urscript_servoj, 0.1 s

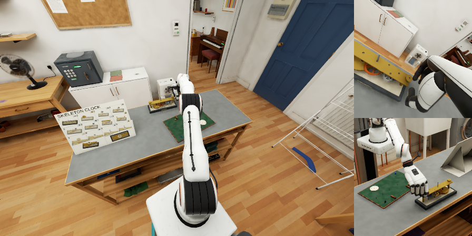R joints 29 62 46 5 43 -37, 837 -370 86, 0 0 -100, 97 -23 0, 13, tips 24 42 154, 24 91 157, 9 62 105, -14 57 94, -31 55 85. Torso joints 535. Camera 11 113 783, 60 -36 -72, -52 -86 0
servoj([0.5106, 1.0849, 0.7953, 0.0807, 0.7534, -0.6464])
rq_move(230)
set_thumb([0.024, 0.042, 0.154])
set_index([0.024, 0.091, 0.157])
set_middle([0.009, 0.062, 0.105])
set_ring([-0.014, 0.057, 0.094])
set_little([-0.031, 0.055, 0.085])
set_torso([0.535])

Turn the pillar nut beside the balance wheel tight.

servoj([0.5023, 1.2101, 0.5674, 0.0073, 0.8699, -0.6260])
set_thumb([0.025, 0.043, 0.154])
set_index([0.024, 0.090, 0.156])
set_little([-0.030, 0.055, 0.085])
